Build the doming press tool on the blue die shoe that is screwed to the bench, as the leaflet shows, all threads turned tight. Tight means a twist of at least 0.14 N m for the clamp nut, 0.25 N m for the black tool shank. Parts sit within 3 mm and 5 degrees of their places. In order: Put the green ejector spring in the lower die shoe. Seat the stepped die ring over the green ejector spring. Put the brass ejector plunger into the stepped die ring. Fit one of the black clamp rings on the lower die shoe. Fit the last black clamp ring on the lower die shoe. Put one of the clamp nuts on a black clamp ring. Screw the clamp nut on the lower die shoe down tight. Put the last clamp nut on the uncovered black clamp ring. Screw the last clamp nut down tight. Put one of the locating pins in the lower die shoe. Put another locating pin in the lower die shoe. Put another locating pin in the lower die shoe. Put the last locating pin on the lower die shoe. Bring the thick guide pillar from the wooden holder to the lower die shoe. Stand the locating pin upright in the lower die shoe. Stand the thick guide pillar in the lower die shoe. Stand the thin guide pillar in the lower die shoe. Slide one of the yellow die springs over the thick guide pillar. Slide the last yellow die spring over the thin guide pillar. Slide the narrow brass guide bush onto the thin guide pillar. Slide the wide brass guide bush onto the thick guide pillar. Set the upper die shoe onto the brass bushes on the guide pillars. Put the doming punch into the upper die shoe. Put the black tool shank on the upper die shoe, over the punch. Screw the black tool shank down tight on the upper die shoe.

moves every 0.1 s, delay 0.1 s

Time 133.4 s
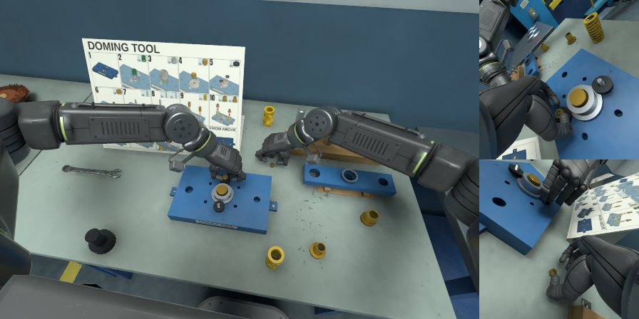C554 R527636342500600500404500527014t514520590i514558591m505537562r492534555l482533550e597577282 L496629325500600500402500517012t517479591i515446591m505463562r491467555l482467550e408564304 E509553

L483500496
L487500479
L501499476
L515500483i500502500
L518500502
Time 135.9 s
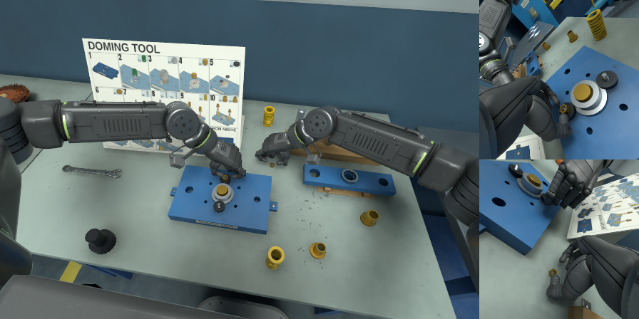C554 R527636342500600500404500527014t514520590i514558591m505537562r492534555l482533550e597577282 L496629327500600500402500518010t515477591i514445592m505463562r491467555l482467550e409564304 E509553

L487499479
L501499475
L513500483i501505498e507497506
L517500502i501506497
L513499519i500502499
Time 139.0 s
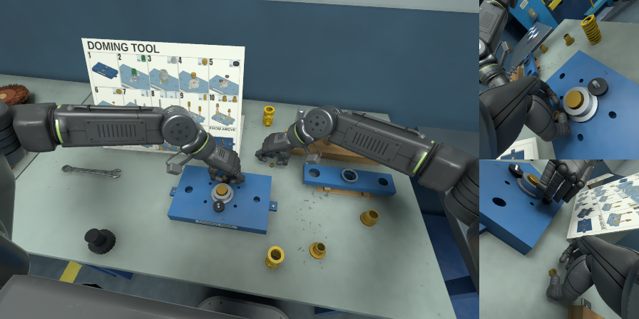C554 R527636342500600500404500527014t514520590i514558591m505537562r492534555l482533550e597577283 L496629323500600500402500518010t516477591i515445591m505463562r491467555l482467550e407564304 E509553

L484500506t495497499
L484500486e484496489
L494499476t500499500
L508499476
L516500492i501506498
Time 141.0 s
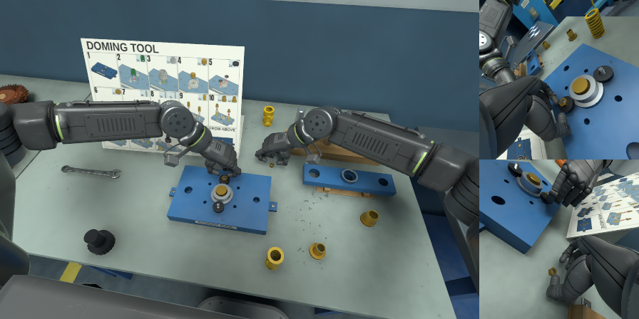C554 R527636342500600500404500527014t514520590i514558591m505537562r492534555l482533550e596577282 L492629326500600500402500518009t514476590i515445591m505463562r491467555l482467550e405564302 E509553

L517500492
L518499512i500502500
L507500522i500501500
L492499520e501499501
L484500506
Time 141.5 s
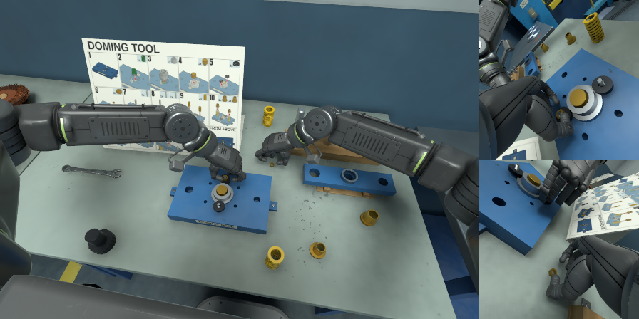C554 R527636342500600500404500527014t514520590i514558591m505537562r492534555l482533550e597577283 L496629325500600500402500517012t518479591i515445592m505463562r491467555l482467550e408565304 E509553

L484499486
L494499476
L508500477
L516500492i501507498
L517500512
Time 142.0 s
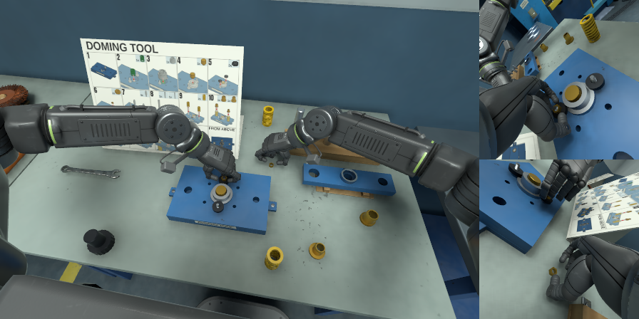C554 R527636342500600500404500527014t514520590i514558591m505537562r492534555l482533550e596577282 L492629322500600500402500517010t514476590i514443592m505463562r491467555l482467550e404564302 E509553

L507500522i500501500
L492499520t499499500i500499500
L484499506
L483499486e485497489
L494499476e490496493
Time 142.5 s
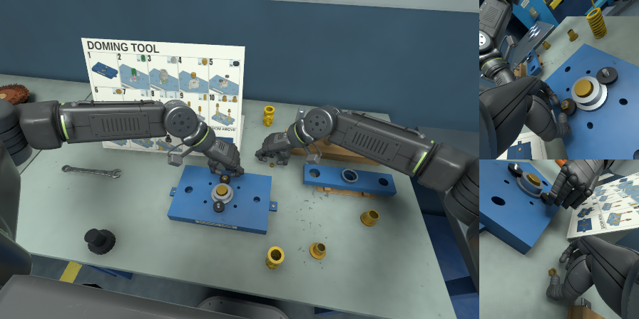C554 R527636342500600500404500527014t514520590i514558591m505537562r492534555l482533550e596577282 L494629327500600500402500518009t515476590i515445592m505463562r491467555l482467550e407565303 E509553

L508500477e502497502
L516500492i501507498
L517499512
L506500522i500501500
L492499520
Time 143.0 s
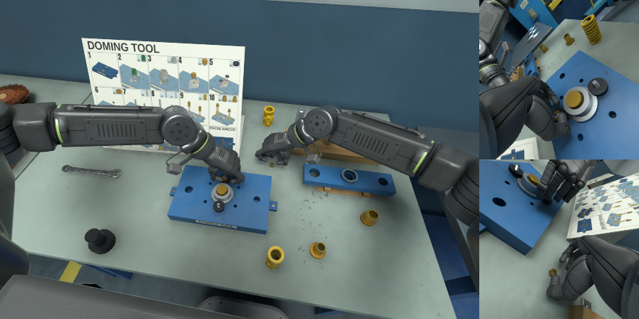C554 R527636342500600500404500527014t514520590i514558591m505537562r492534555l482533550e597577283 L496629323500600500402500518010t516477591i515446591m505463562r491467555l482467550e407564304 E509553

L484499506
L484500486
L494499476
L509499477
L517500491
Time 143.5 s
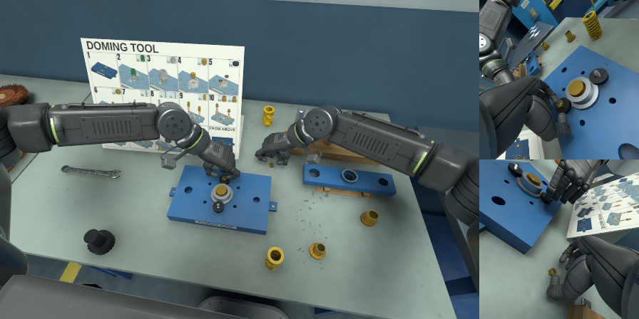C554 R527636342500600500404500527014t514520590i514558591m505537562r492534555l482533550e596577282 L492629324500600500402500517010t515476590i514443592m505463562r491467555l482467550e404564301 E509553

L517500512e519499514
L507500522e514500510
L492499520
L485499507
L484500487t498498500
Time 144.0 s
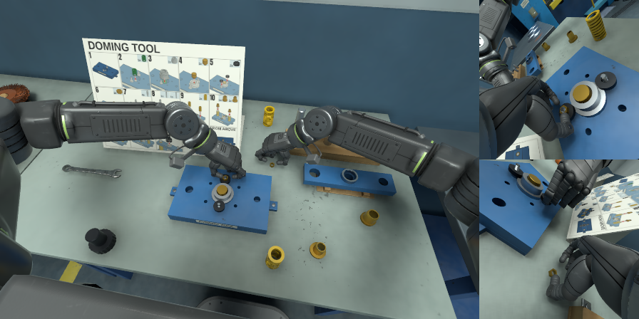C554 R527636342500600500404500527014t514520590i514558591m505537562r492534555l482533550e597577283 L496629327500600500402500517010t516477591i514445592m505463562r491467555l482467550e408564305 E509553

L494499476t499500500
L508500476
L516500492i501506498
L516500512
L506500522i500501500
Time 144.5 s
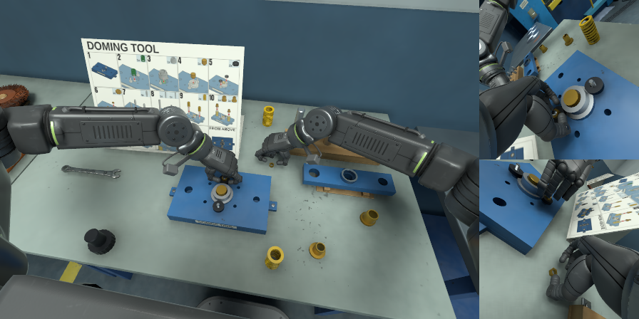C554 R527636342500600500404500527014t514520590i514558591m505537562r492534555l482533550e597577283 L494629322500600500402500518009t514476590i514445592m505463562r491467555l482467550e406564303 E509553

L492499520t499498500
L484500506t497496499e491497494
L484499486
L494499476
L508499477t500501500
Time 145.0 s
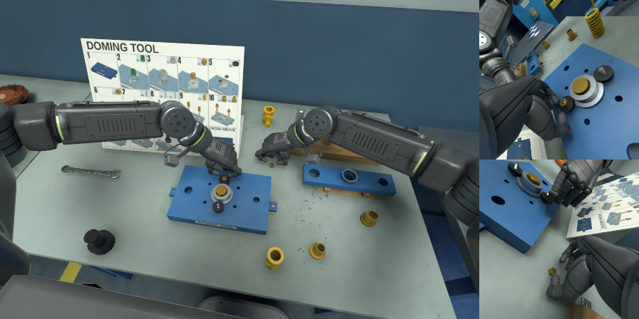C554 R527636342500600500404500527014t514520590i514558591m505537562r492534555l482533550e596577282 L492629326500600500402500517010t514476590i514442593m505463562r491467555l482467550e405564302 E509553

L516500492t500501500i501506497
L517499512
L509500518i500501500
L498499509i500500501
L493500500t495496499
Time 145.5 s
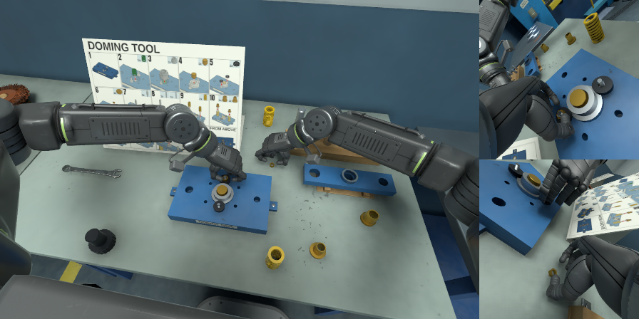C554 R527636342500600500404500527014t514520590i514558591m505537562r492534555l482533550e597577283 L496629325500600500402500517012t518480591i515446591m505463562r491467555l482467550e408564304 E509553

L493500494t497496499
hold
Lt501500500
hold
hold
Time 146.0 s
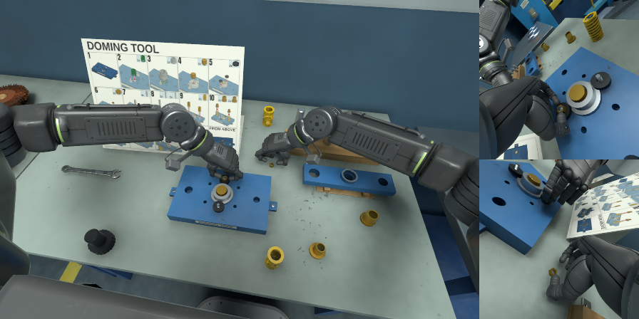C554 R527636342500600500404500527014t514520590i514558591m505537562r492534555l482533550e596577282 L494629324500600500402500518008t513475590i515445592m505463562r491467555l482467550e406564303 E509553

L501500499500503500500t500498500i500503500
L501500499500505500500t500496500i500505500
L501501499500506500500t500496500i501505500
L500501499500506500500t500502500i501505500
L501500499500511500500t500502500i500505500
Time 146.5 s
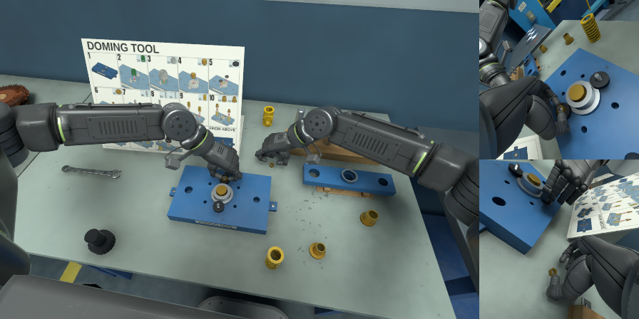C554 R527636342500600500404500527014t514520590i514558591m505537562r492534555l482533550e596577282 L494629324500600500402500522004t514474591i515450592m505463562r491467555l482467550e407565303 E509553

L501500499500517500500t500497498i500503498
L500500499500522500500t501487494i502511493m500500498r500499498l500500499e514503509
L500500499500524500500t503479488i504517487m500500497r500500497l501500498
L500500498500525500500t503478487i504519485
L500500498500525500500t503478486i503521484m500500497r500500498l501499498
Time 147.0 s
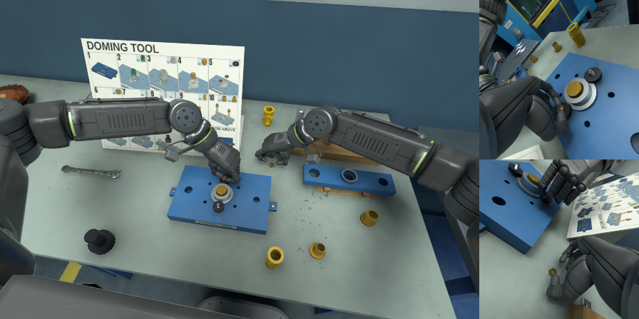C554 R527636342500600500404500527014t514520590i514558591m505537562r492534555l482533550e596577282 L494629324500600500410500543003t514473590i517452591m505463560r491466553l482467549e410566305 E509553

L500500498500525500500r500500498l501500498
L500500499500525500500m500500497r500500498l500500498
L500500499500525500500r500500498l500500498
L500500499500524500500
L500500499500518500500t503478485m500500498r500499498l500499498e516499508
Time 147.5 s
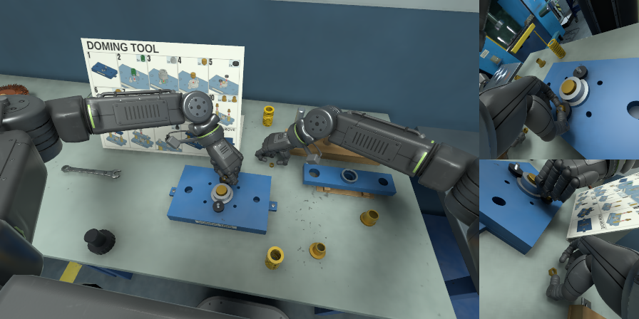C554 R527636342500600500404500527014t514520590i514558591m505537562r492534555l482533550e596577282 L494629324500600500429501571003t515473591i515451592m505463556r492466550l482467545e417568309 E509553

hold
hold
Lm500499498r500499499l500499499
hold
hold
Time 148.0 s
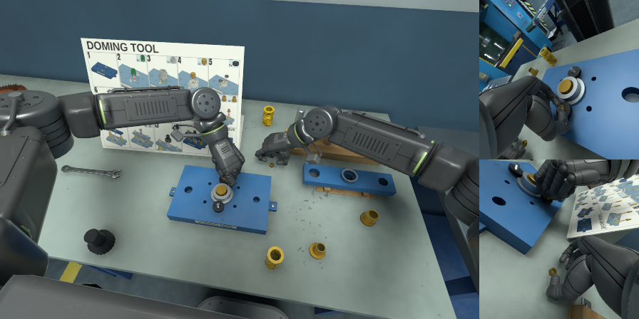C554 R527636342500600500404500527014t514520590i514558591m505537562r492534555l482533550e596577282 L494629324500600499441501581003t516473591i515451592m505462553r492465548l482465543e420567310 E509553

L500501499501499500500t501488494i503513493
L500501499501498500500t501500500i500501500m500501501
L499501499501497500500t500501500i500499500
L499501499500494500500t500502500i500498500
L499501499500479500500t500502500i500497500
L499500500500463500500t500503500i500497500
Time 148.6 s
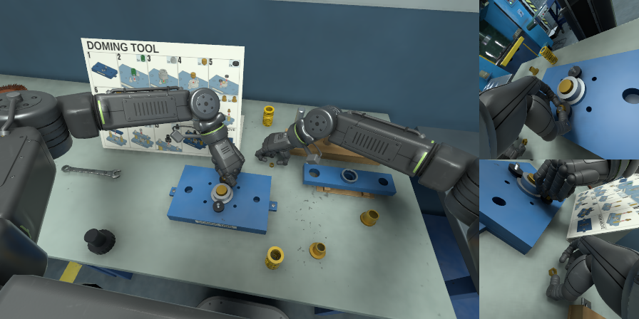C554 R527636342500600500404500527014t514520590i514558591m505537562r492534555l482533550e596577282 L494629324500600500439500579005t517474591i515450592m505463554r492465548l482465543e420567310 E509553

L499500500500450500500t500504500i499496501e468494483
L499500500500444500500t500504500i499496501
L499500500500442500500i499496502
L499500500500441500500t500501501i499496502
L500500499500441499500t498498500i500499501m500500509r500501508l501502507
